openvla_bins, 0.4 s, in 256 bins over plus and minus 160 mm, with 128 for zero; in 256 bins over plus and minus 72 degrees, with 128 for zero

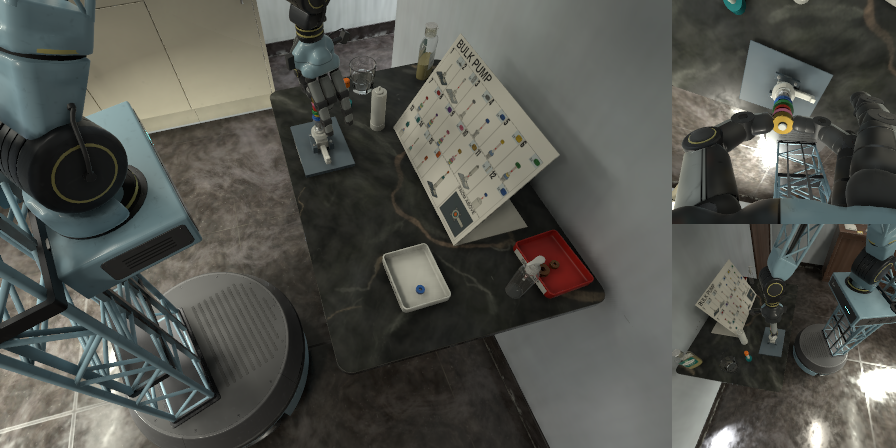R -47 -309 977, 4 54 84, 55 68 -47, 19, tips 0 -24 158, 30 95 176, 0 19 159, -30 100 175. Camera 1551, -4 -55 -83

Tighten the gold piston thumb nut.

128 128 128 128 128 128 38 128 113 136 128 128 128 128 149 141 128 128 128
